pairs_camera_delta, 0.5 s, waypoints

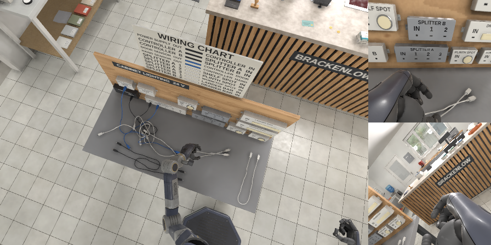R 760 509 1122, -76 -56 33, 64 -73 24, 18, tips 17 24 106, 17 71 108, 7 43 75, -10 40 66, -21 39 59. L 86 177 1295, 63 32 71, -13 94 -31, 18, tips 15 -24 124, 15 -70 125, 6 -44 74, -10 -40 66, -21 -39 59. Base. Camera 1402, 0 -31 -95

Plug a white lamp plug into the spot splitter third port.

R: position x=-1 y=+0 z=+0 rotation rx=+0.0 ry=+0.1 rz=+0.0 grip=+1 thumb thumb_x=+0 thumb_y=+0 thumb_z=+0 index index_x=-1 index_y=+0 index_z=+0 middle middle_x=+0 middle_y=+0 middle_z=+0 ring ring_x=+0 ring_y=+0 ring_z=+0 little little_x=+0 little_y=+1 little_z=+0 | L: position x=-1 y=+0 z=+0 rotation rx=+0.0 ry=+0.1 rz=+0.0 grip=-1 thumb thumb_x=+0 thumb_y=-1 thumb_z=+0 index index_x=+0 index_y=+0 index_z=+0 middle middle_x=+0 middle_y=+0 middle_z=-1 ring ring_x=+0 ring_y=-1 ring_z=-1 little little_x=-1 little_y=+0 little_z=+0 | base forward=+14 left=-75 turn_left=+0.1
